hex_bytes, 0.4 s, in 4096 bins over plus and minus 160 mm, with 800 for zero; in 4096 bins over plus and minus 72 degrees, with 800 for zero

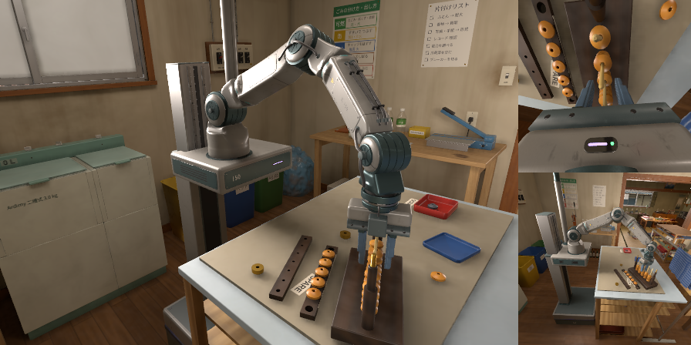R 219 383 537, 1 100 0, 92 -1 -38, 38. Base. Camera 489, -1 33 94, 100 4 0

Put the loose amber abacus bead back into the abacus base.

80A8096C48017F9800A7E800800800
